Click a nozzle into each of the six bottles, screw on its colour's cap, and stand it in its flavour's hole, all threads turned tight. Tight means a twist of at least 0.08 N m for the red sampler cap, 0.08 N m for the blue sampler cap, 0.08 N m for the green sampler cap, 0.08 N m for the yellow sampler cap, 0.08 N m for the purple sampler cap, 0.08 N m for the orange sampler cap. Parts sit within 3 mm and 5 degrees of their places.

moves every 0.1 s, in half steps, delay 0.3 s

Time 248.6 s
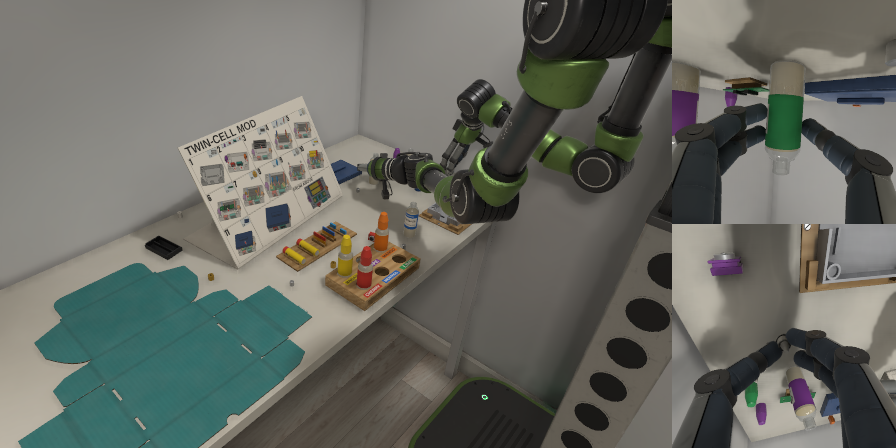C534 R584662566467595502433479428006t500490645i512510648m488516646e648621490 L530668571490542590401499489029t500524645i512477647m488477646e567614443

R459460499472602558500 L500498497501500499500t500488495i500509497m500507497
R453464502469604555500 Lt500482493i500513496m500510496
R445468501464604549500 Lt500484494m500511496
R442474501460606545500
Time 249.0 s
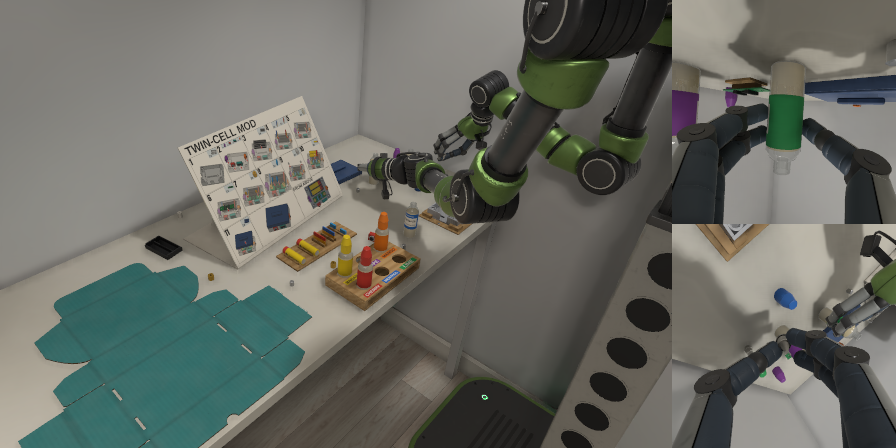C534 R577653566441579518420447471006t500490645i512510648m488516646e650621488 L530668571490542590401498489027t500523645i512478646m488480647e567614443

R443480500455606540500 Li500513496m500512496
R448484502453606534500
R445490501448606528500
R439492504444606524500
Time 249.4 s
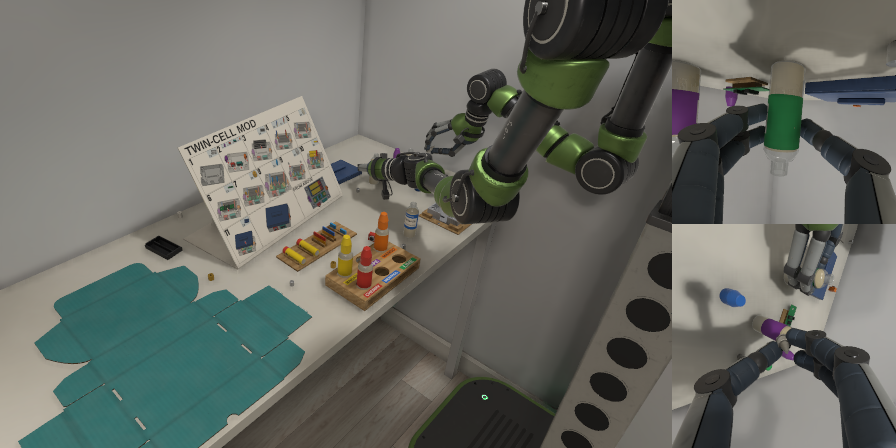C534 R568648568437567539437427525006t500490645i512510648m488516646e649621489 L530668571490542590401499489025t500521644i512479646m488480646e567614443

R432494505440604517500
R427494506436604512500
R427494506433602507500
R429494508429600502500
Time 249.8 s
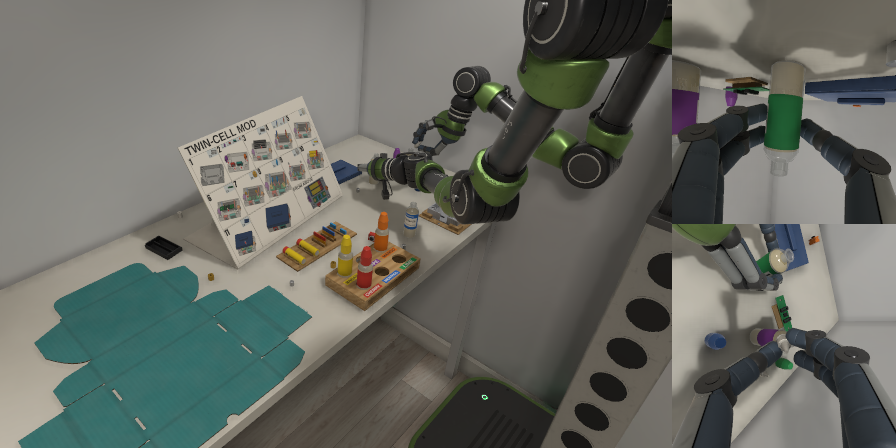C534 R560647569452571552476433570006t500490645i512510648m488516646e643621494 L530668571490542590401499489024t500521644i512479646m488480646e567614443

R424494509427596496500
R419494511424592490500
R412496513426584486500
R413498511431574484500
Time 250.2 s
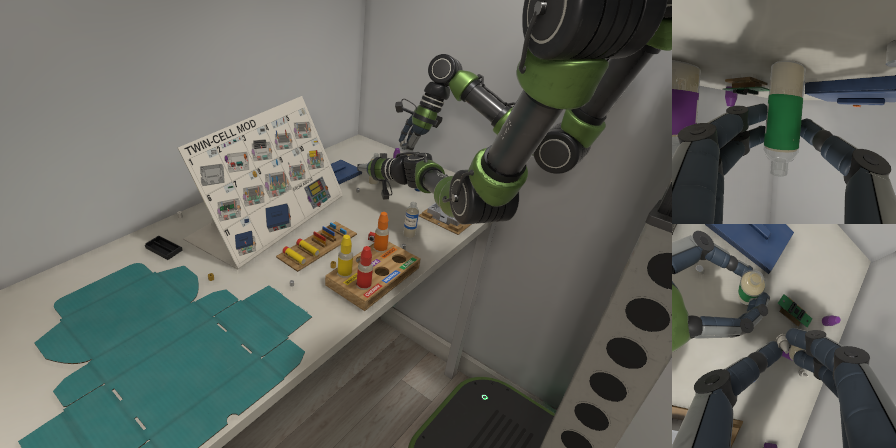C534 R549647570476587543522462590006t500490645i512510648m488516646e630618505 L530668571490542590401499489024t500521644i512479646m488480646e567614443

R427508509445556487500
R446516506462538491500
R469516501479520495500
hold
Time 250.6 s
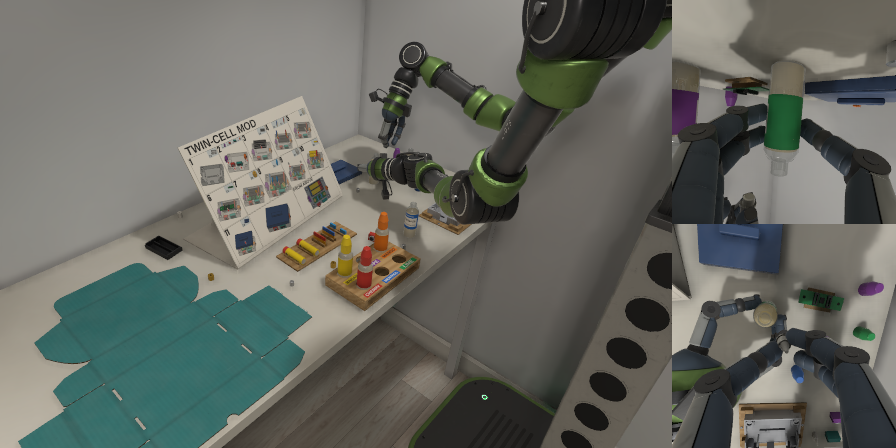C534 R536647572496599513559492580006t500490645i512510648m488516646e614608520 L530668571490542590401499489024t500521644i512479646m488480646e567614443

hold
hold
hold
R501498499
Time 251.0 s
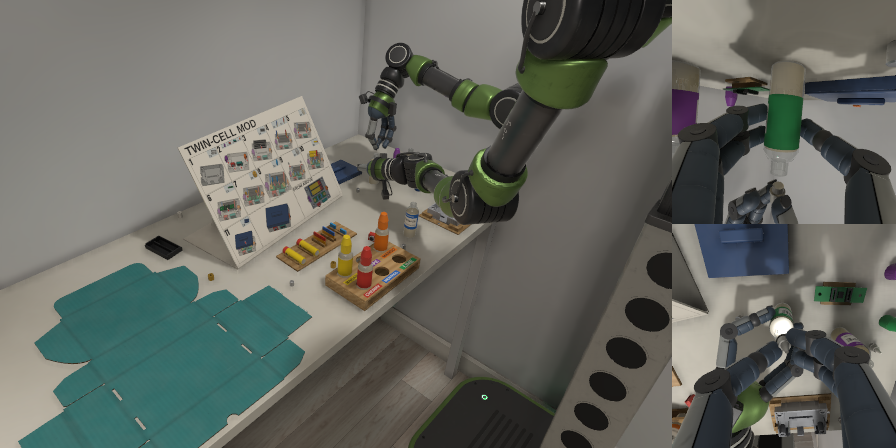C534 R531649572500600500569500573006t500490645i512510648m488516646e607602527 L530668571490542590401499489024t500521644i512479646m488480646e567614443

hold
R502502496507500499500 L499498499497500497500t500486496
R500504494516500497500 L497498500496500496500
R499508490523500495500
R498510489524500494500
R499510490520500495500
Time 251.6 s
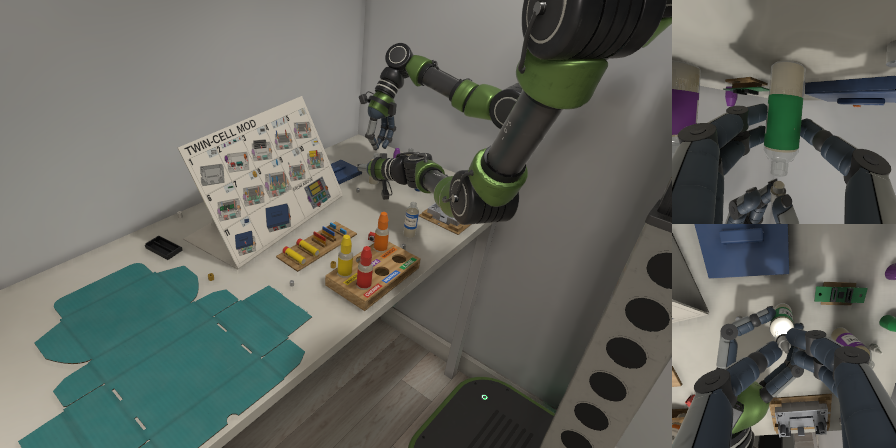C534 R531649572500600501569500573006t500490645i512510648m488516646e607602527 L530668571490542590401499489024t500521644i512479646m488480646e567614443

R500508494
R500506497 L501498499
R501504499
hold
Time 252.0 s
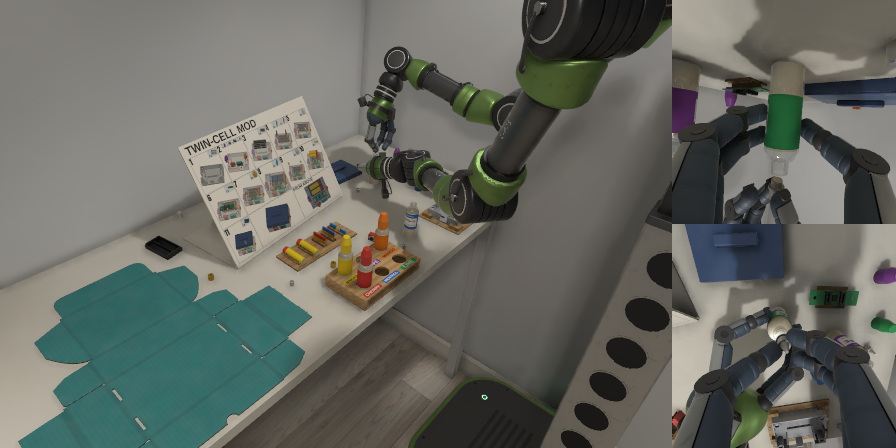C534 R531651571503599512569489572006t500490645i512510648m488516646e608604523 L529668572491544589401501489024t500521645i512479646m488480646e567614443

hold
hold
Rt500493500i500506500m500507501
Rt500492500i500507501m500510502
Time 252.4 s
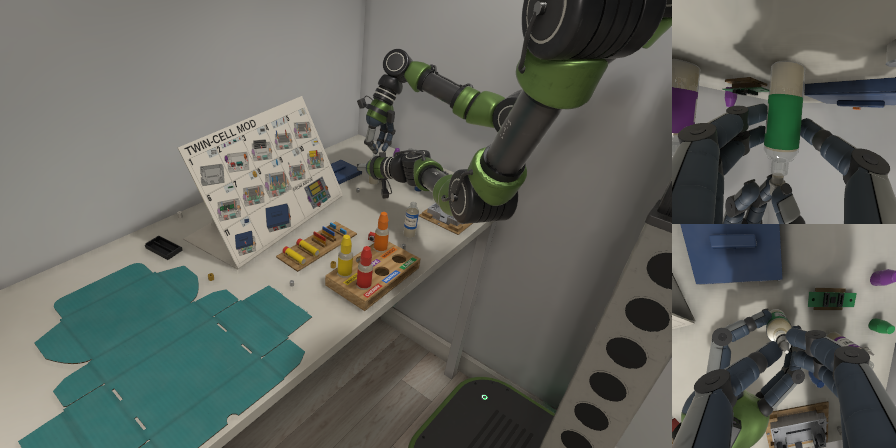C534 R530652571503599515568487572006t500490645i512510648m488516646e608605522 L530668572491544589401501489024t500521645i512479646m488480646e567614443

Rt500483504i500512503m500512502
Rt500483504i500512503m500512502
Rt500483503i500512502m500512501
Rt500483502i500512502m500512501
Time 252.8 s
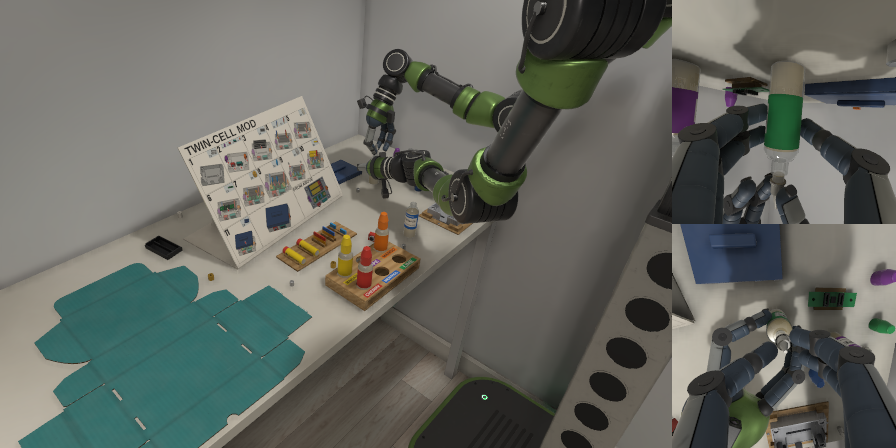C534 R531652571503599515568487572018t500484645i512515648m488523647e608605522 L530668572491544589401501489024t500521645i512479646m488480646e567614443

Rt500482501i500512502m500512501
Rt500482500i500512501m500512500
Rt500482498i500513500m500512499
Rt500485498i500513500m500512499
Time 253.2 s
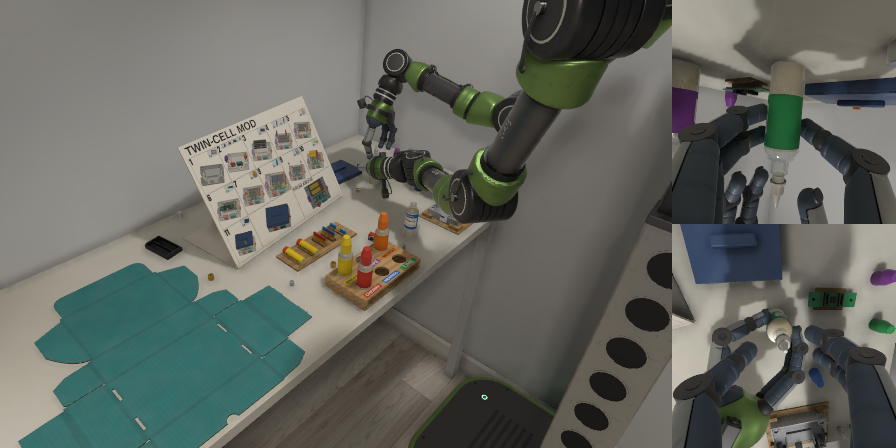C534 R531652571503599515568487572054t500462650i512530652m488537649e608605522 L530668572491544589401501489024t500521645i512479646m488480646e567614443

Rt500488498i500513499m500512499
Rt500492499i500513499
Rt500494499i500513498m500507499
Rt500494500i500513498m500505500
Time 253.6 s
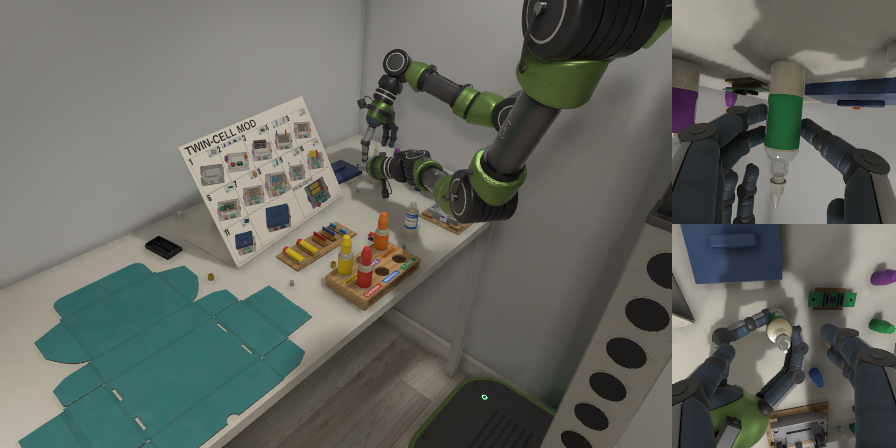C534 R531652571503599515568487572089t500442648i512545652m488551649e608605522 L530668572491544589401501489024t500521645i512479646m488480646e567614443

R500500497499504501500t500489498i500520495m500511500
R500502500496516501500m500510500
R499504501493530504500m500511499
R498508504487548506500m500508498
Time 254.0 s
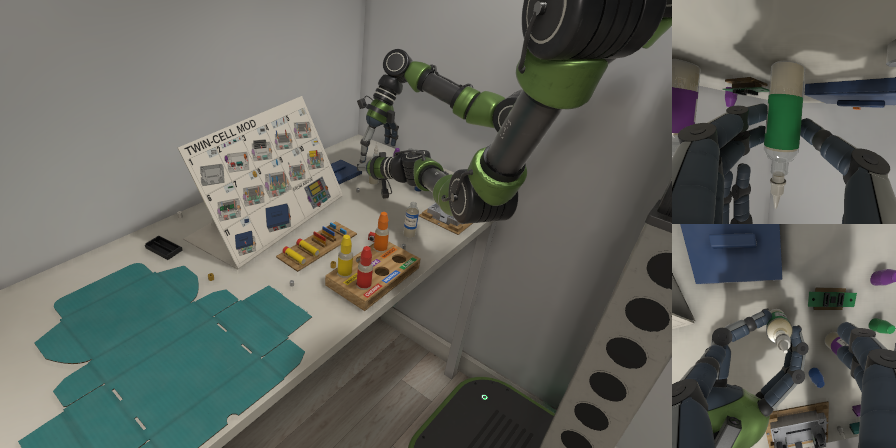C534 R531652571503599515569487572110t500433647i512560651m488560648e608605522 L530668572491544589401501489024t500521645i512479646m488480646e567614443

R497512506484562509500
R500520506482570510500
R498530504484568509500
R499556501488550508500
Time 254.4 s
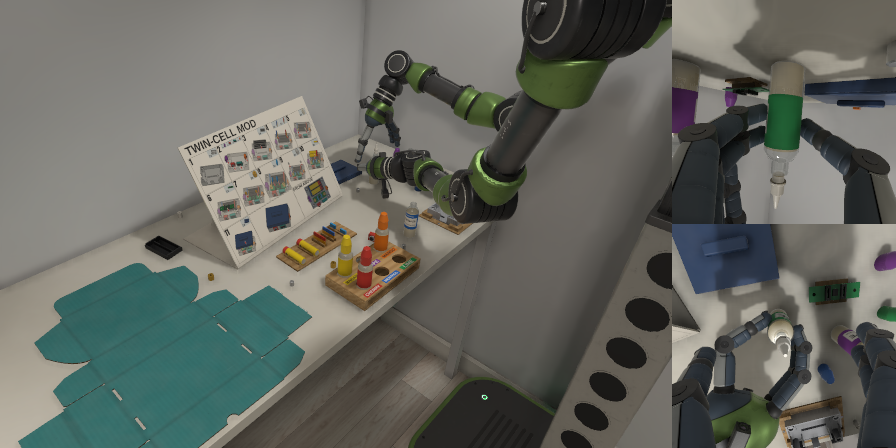C534 R530653572503599509580492560126t500425646i512574647m488573647e609605522 L530668572491544589401501489024t500521645i512479646m488480646e567614443

R500580500
R500584500
R501572499
R500554497
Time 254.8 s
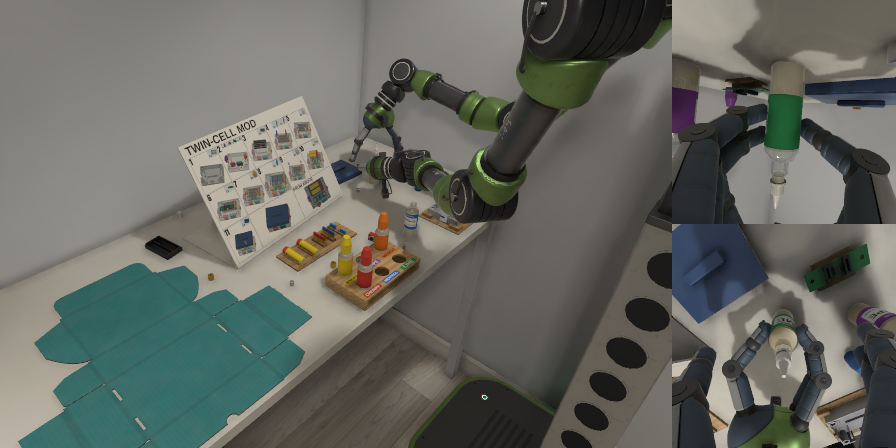C534 R530659572501600500595499531126t500425646i512574647m488574646e612607521 L530668572491544589401501489024t500521645i512479646m488480646e567614443

R500540497
R501530499
R503522497
R503516497
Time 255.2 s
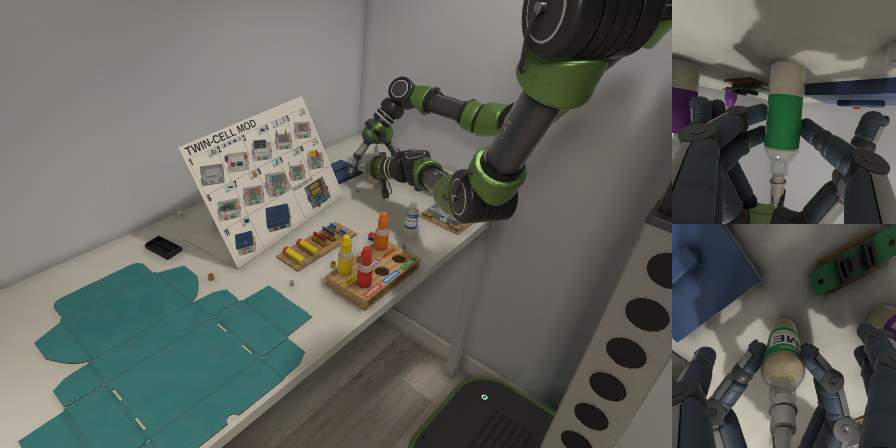C534 R530670572500600500596500528126t500425646i512574647m488574646e612607521 L530668572491544589401501489024t500521645i512479646m488480646e567614443

R504516496
hold
hold
hold
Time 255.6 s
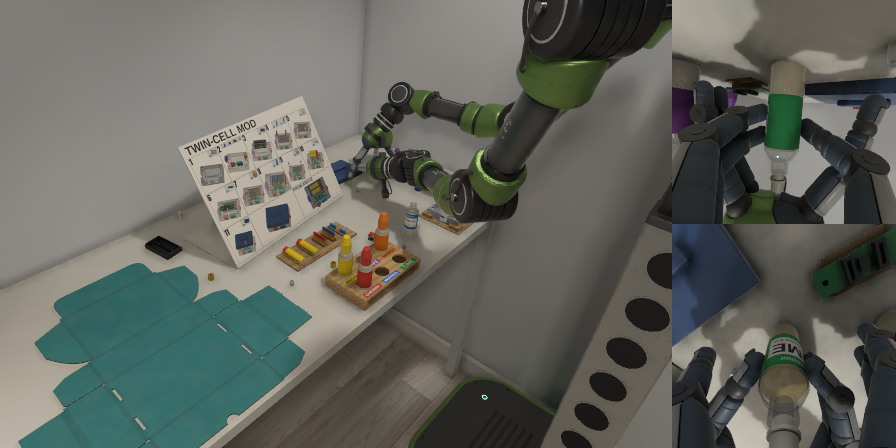C534 R530673573499600500596501528126t500425646i512574647m488574646e612607521 L530668572491544589401501489025t500521645i512479646m488480646e567614443

hold
R504512496
R504518496
R506526495
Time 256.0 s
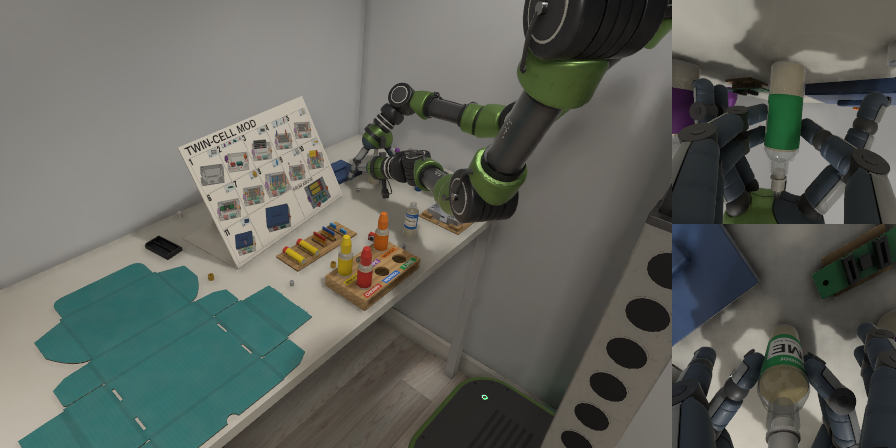C534 R530673573499600500596501528126t500425646i512574647m488574646e612607521 L530668572491544589401501489025t500521645i512479646m488480646e567614444

R506530495
R507532493
hold
R509528492
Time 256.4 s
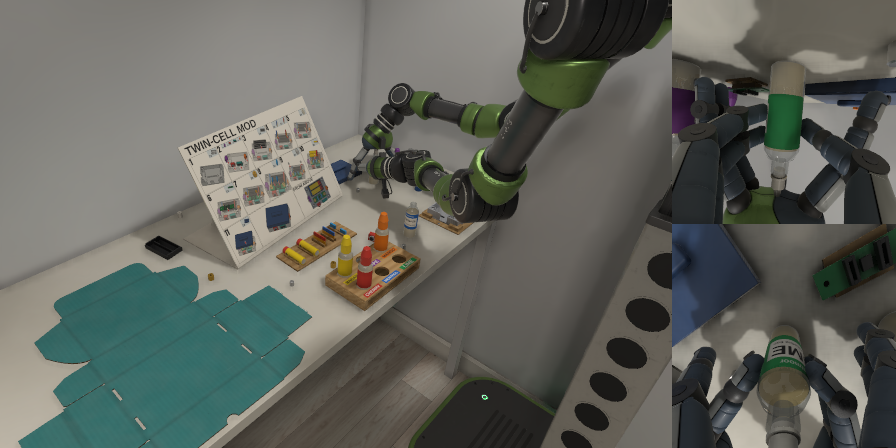C534 R530674573499600501596501528126t500425646i512574647m488574646e612607521 L530668572491544589401501489025t500521645i512479646m488480646e567614444

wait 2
R506510495t500504500i500496500m500495500
R503488497t500512500i500488500m500487500
R503454497i500488500m500488500
R501422499t500510500i500489500m500489500 L499492496
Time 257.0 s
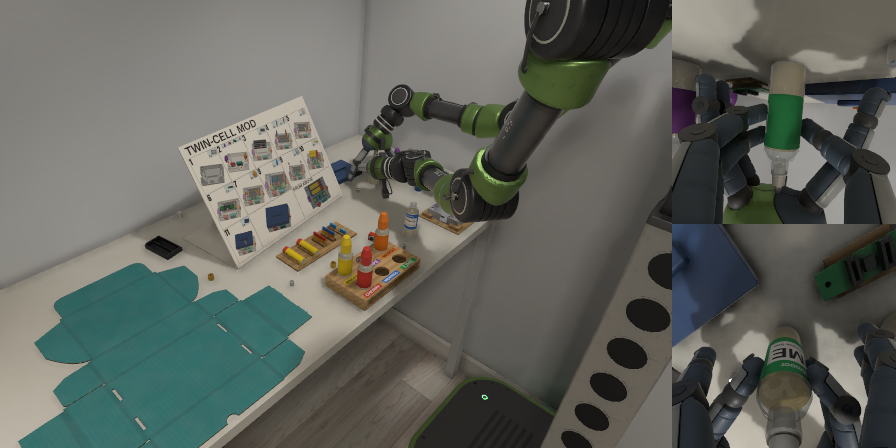C534 R529675573499600501596501528126t500425646i512574647m488574646e612607521 L530668572491544589401501489025t500521645i512479646m488480646e567614444

R501402499t500510500i500489500m500488500 L495470488503500503500
R504404502504498499500t500511500i500489500m500488500 L490442477505500509500
R514414522516484494500t500510500i500489500m500488500 L475410455510500520500
R523424549533466489500t500510500i500489500m500488500 L462390434513500532500
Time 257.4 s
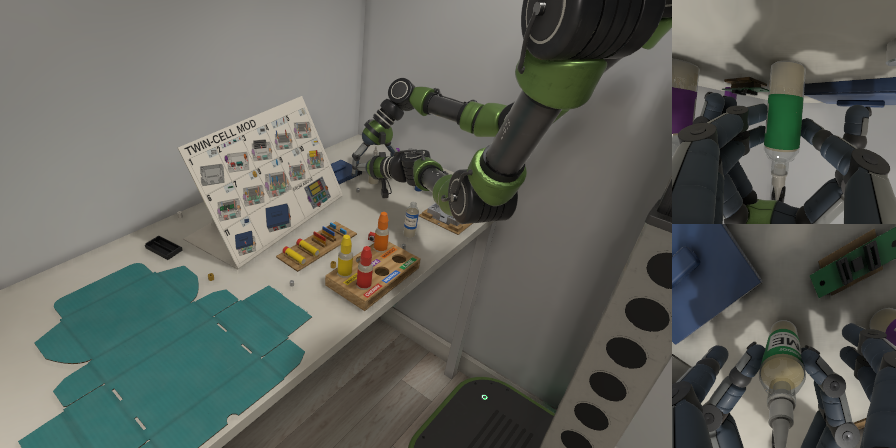C534 R529668573500600500596500528104t500439646i512560647m488559647e612607521 L529667572491544589401501489025t500521645i512479646m488480646e567614443

R534432580548446481500t500511500i500489500m500488500 L449380417518500543500
R542442600559428476500t500511500i500489500m500488500 L444374408521498553500t500487496i500514495m500513495
R540452607562416471500t500511500i500489500m500488500 L443374404524500556500
R539462605561408466500t500511500i500488500m500488500 L444378405523500555500
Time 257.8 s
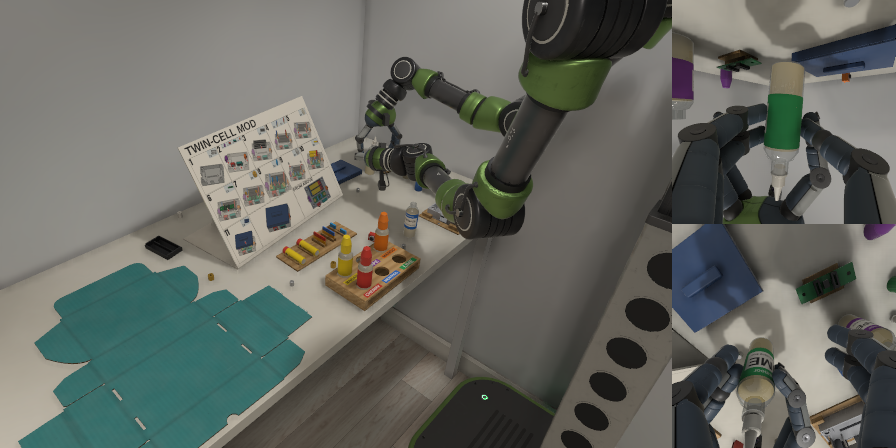C534 R532655577502600510593494537078t500450646i512546647m488544647e612607521 L526655565487539591401491489025t500521645i512479647m488480646e568617435

R533468597556404463500t500512500i500488500m500489500 L453396418519500542500
R528472588550402463500t500512500i500494500m500495500 L464418436513500529500
R525478575542400460500t500506500i500494500m500496500 L477448459508500517500
R521484565535398458500t500502499i500498499
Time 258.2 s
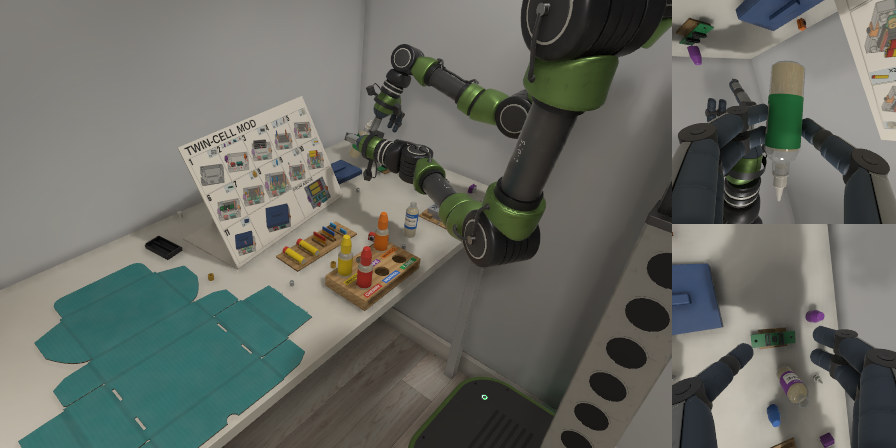C534 R538648594505590543567465566051t500464646i512533647m488531647e610605524 L516636551478523595407465487025t500522645i512479646m488480646e570620420

R520490552526396455500t500507498i500493499m500493499
R518498541519394453500t500502500i500498500m500499500 L500494497
R521510527512394451500t500501500
R526520514505394449500i500501500
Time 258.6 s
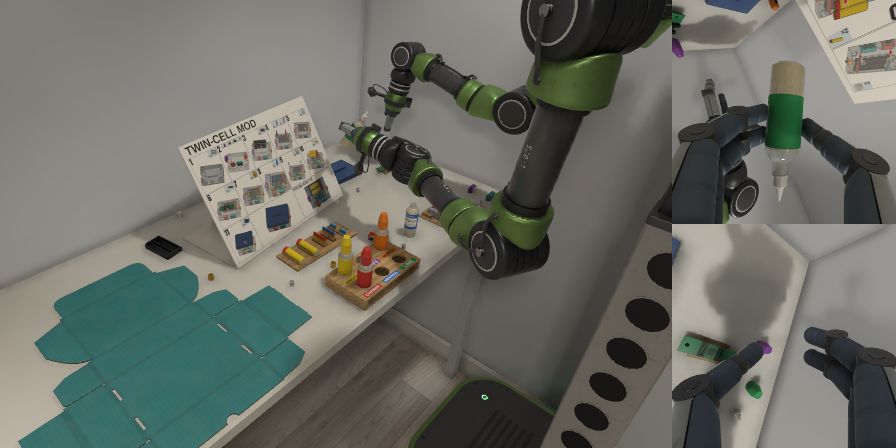C534 R541644607494578562517440578037t500472646i512526647m488525647e610603527 L512627545476517595411456485025t500522645i512479646m488480646e572621413

R532530503497396449500
R540538494489396446500
R549544483480398445500
R561548475473400443500
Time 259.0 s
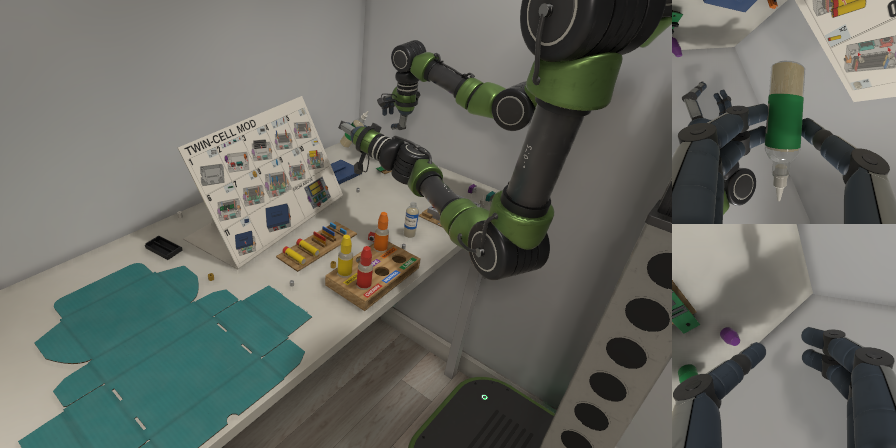C534 R544646612479577560459438566033t500474645i512525647m488524647e609602529 L512627545476517596411456485025t500522645i512479646m488480646e572621413

R571552465465404443500
R580552460459408443500
R583548457455418447500
R581544459454428452500
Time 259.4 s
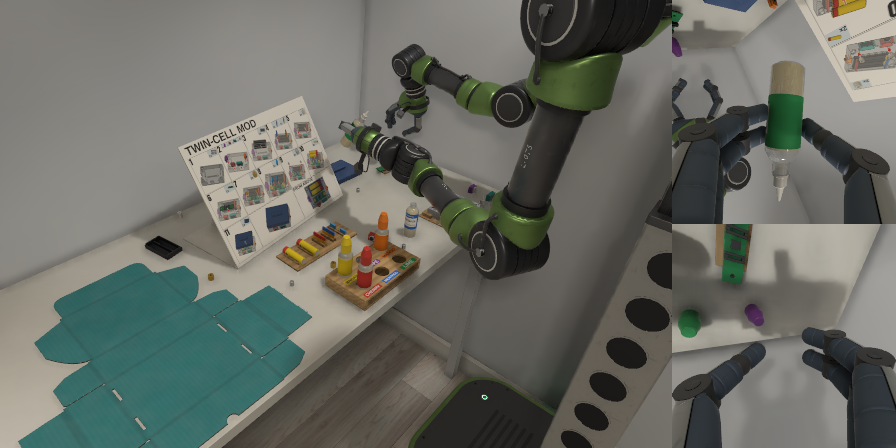C534 R552653609476589539415461536034t500474645i512525646m488524647e609601531 L512627545476517596411456485025t500522645i512479646m488480646e572621413

R564538466464448463500
R548534476474464475500
R526524484
R513514491493492493500
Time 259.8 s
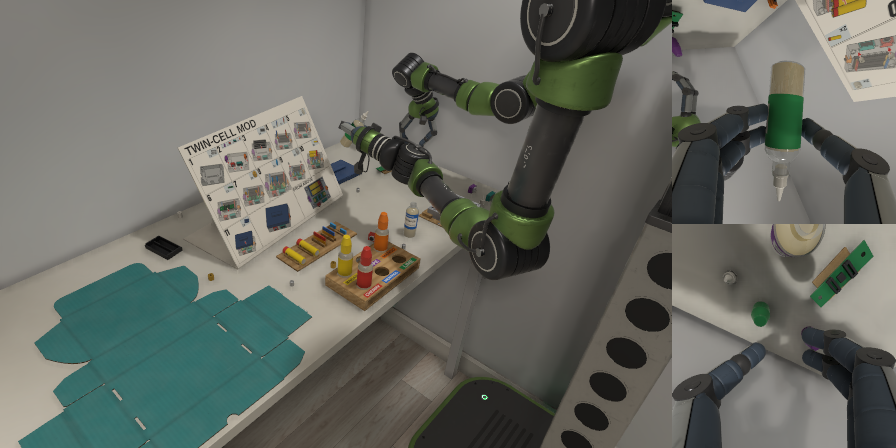C534 R564661603492599509400492500034t500474645i512525646m488524647e609600533 L512627545476517596411456485025t500522645i512479646m488480646e572621413

hold
hold
hold
hold
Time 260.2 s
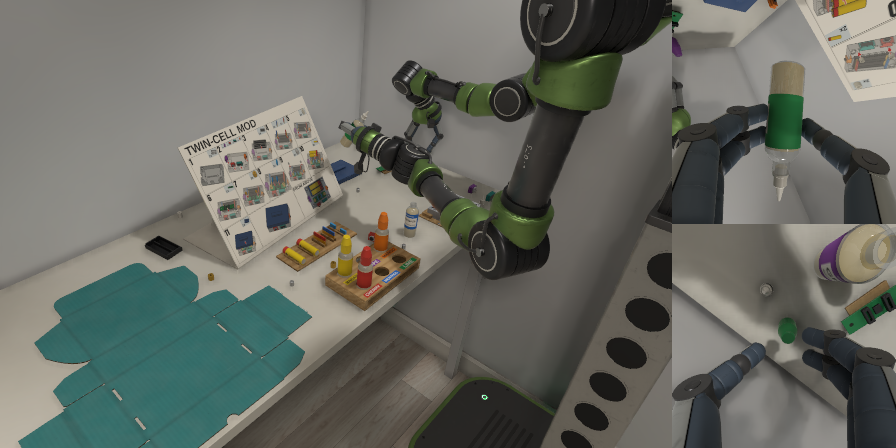C534 R569665600500600500401500489034t500474645i512525646m488524647e609599534 L512627545476517596411456485025t500522645i512479646m488480646e572621413

hold
R500506497
R497516497
R497528497
R496536498500498500500
R497542497
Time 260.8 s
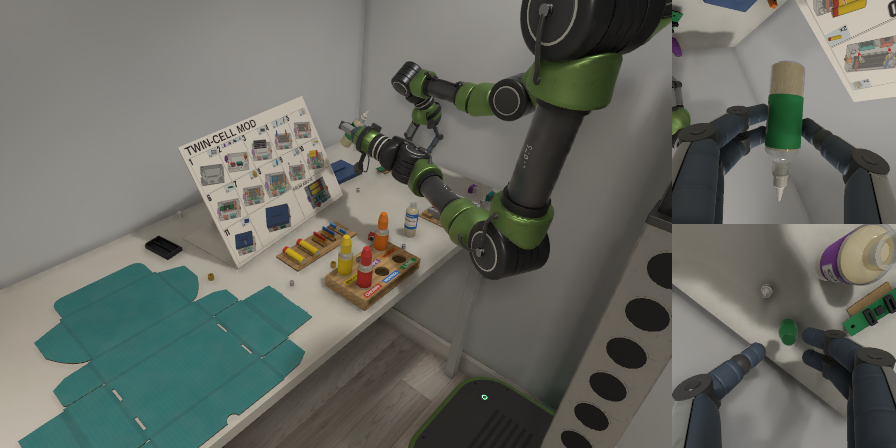C534 R569666600500600500401500489034t500474645i512525646m488524647e608598534 L512627545476517596411456485025t500522645i512479646m488480646e572621413

R499544499
R500538497
R500528497
R500516497
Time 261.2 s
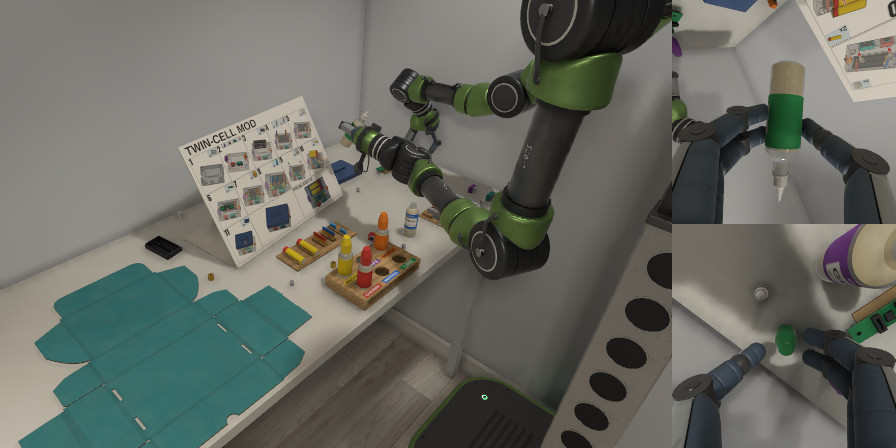C534 R568672600500600500401500489034t500474645i512525646m488524647e607597535 L512627545476517596411456485025t500522645i512479646m488480646e572621413

hold
hold
hold
hold
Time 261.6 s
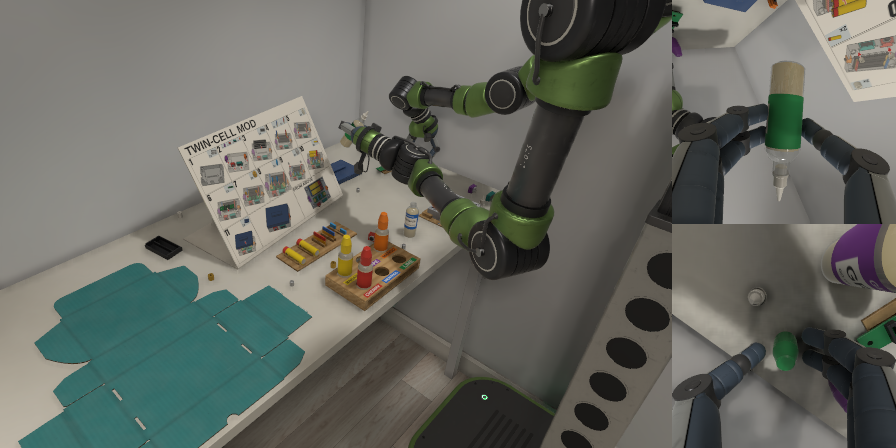C534 R568676600500600500401500489034t500474645i512525646m488524647e606595537 L512627545476517596411456485025t500522645i512479646m488480646e572621413

R503498497501502501500t500508500i500492500m500491500 Lt500485495i500513496m500511497
Rt500502500i500499500m500498500
R503498497500504500500t500509497i500493498m500493498
R501498499500504500500t500505500i500495500m500494500
Rt500503500i500496500m500495500
R501498499500500500500t500501502i500497501m500497501
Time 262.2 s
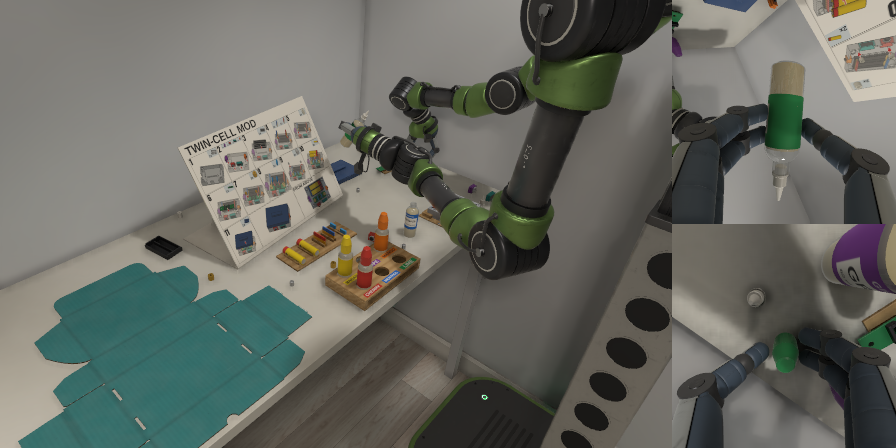C534 R568677600500600500401500489025t500478645i512521647m488520647e606596536 L512627545476517596411456485025t500522645i512479646m488480646e572621413

R501498499500500500500t500498501i500496501m500501500
R500494497t500505498i500496499m500496498
R496478496499500501500t500509496i500494497m500493497
R489456491498494504500
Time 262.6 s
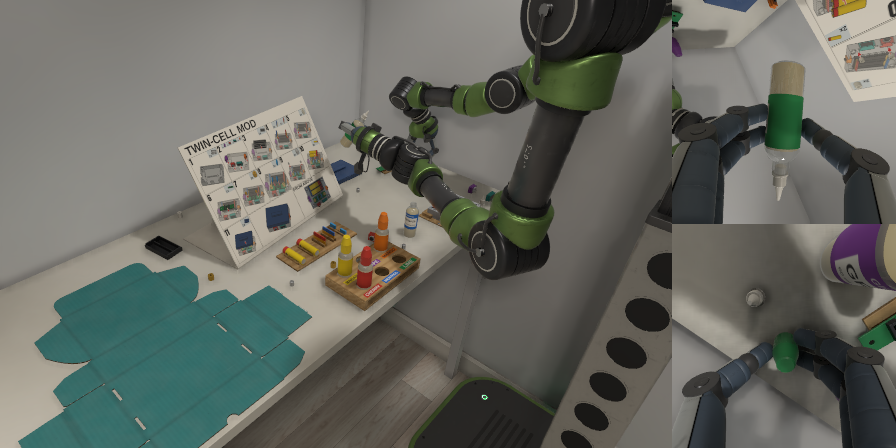C534 R568677600500600500400500491018t500482645i512517646m488516647e606595537 L512627545476517596411456485025t500522645i512479646m488480646e572621413

R466436480497476511500t500509497i500493498m500492498
R438422467495456521500t500511496i500492497m500490497
R413414452494436527500t500512495i500490496m500489496
R398408438494422532500m500489496
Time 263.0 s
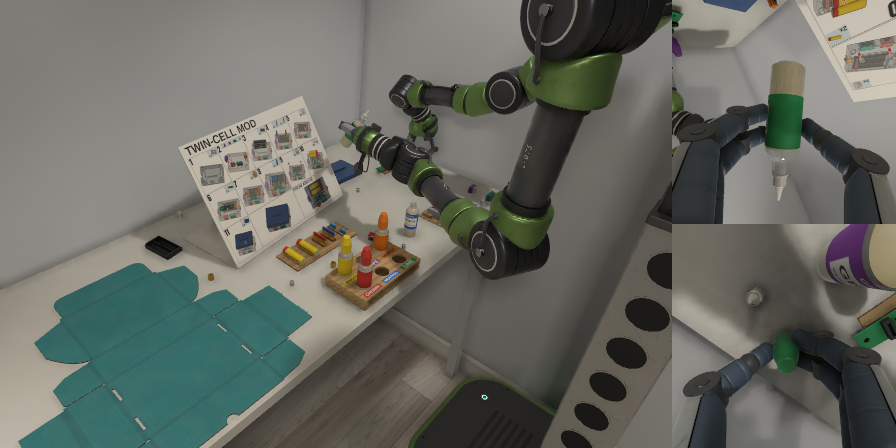C534 R567674600499600500400499490014t500484644i512515646m488515646e606596536 L512627545476517596411456485025t500522645i512479646m488480646e572621413

R396406427497412532500
R397402418501404531500t500514495i500488496m500487495
R404402412507398529500t500516494i500487495m500486494
R410398406511394527500t500518492i500485494m500484493
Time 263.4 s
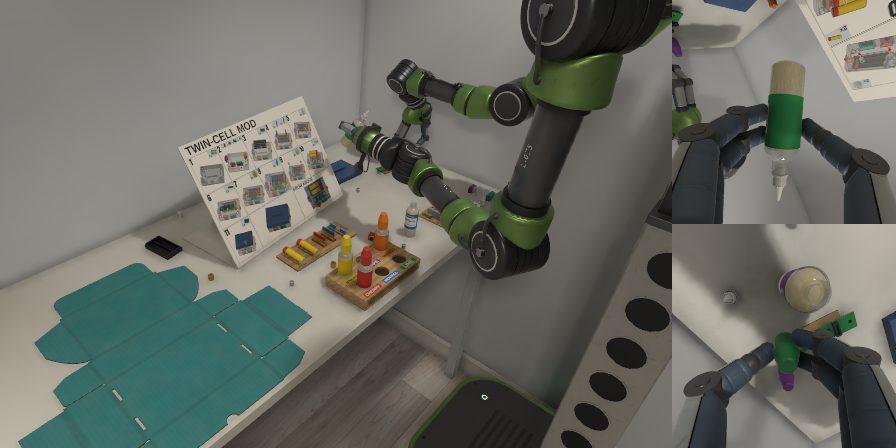C534 R556662594488599495408487464013t500484644i512515646m488514646e608601530 L512627545476517596411456485025t500522645i512479646m488480646e572621413

R420396402518390526500m500485494
R430396399524388524500t500517493
R442398396533388521500
R450400397540388520500
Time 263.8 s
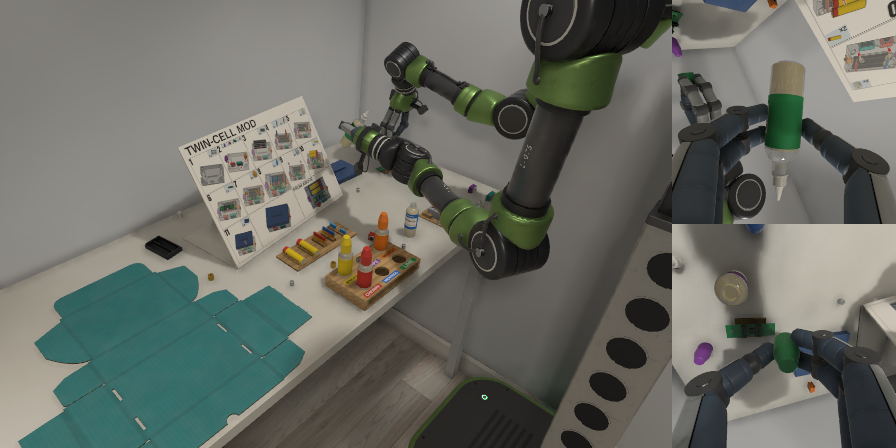C534 R540648582477596487441476423012t500485644i512515646m488513646e609605522 L512627545476517596411456485025t500522645i512479646m488480646e572621413

R461404398550392520500
R470404401556396520500
R478402401564400520500
R486402404570406521500
